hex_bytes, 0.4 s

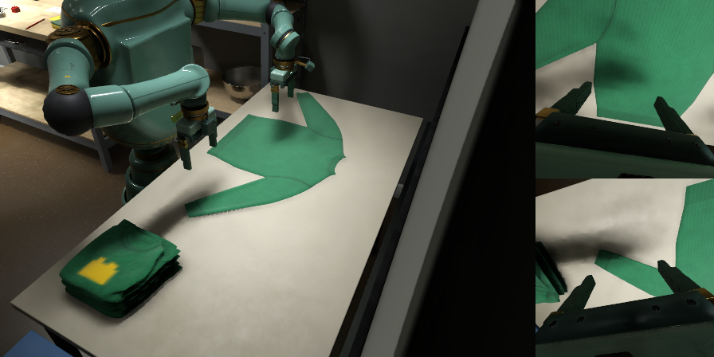R -178 612 856, 0 100 0, 46 0 89, 110. L 59 628 1192, 0 100 -1, -46 -1 -89, 110. Base. Camera 763, 1 63 77, 100 -1 0

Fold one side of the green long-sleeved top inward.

7F07B58827FF8018AC12A7D26C383080280074F12A800800800
